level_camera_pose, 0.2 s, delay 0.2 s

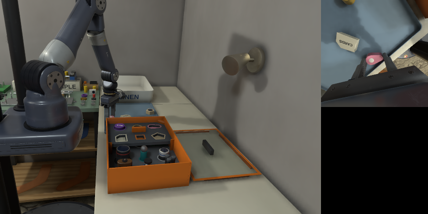R -231 502 1124, 0 100 -1, -29 -1 -96, 50. Base. Camera 533, 2 36 93, 100 -7 0
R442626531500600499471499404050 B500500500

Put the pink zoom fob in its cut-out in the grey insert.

R445615529500600499480499402038
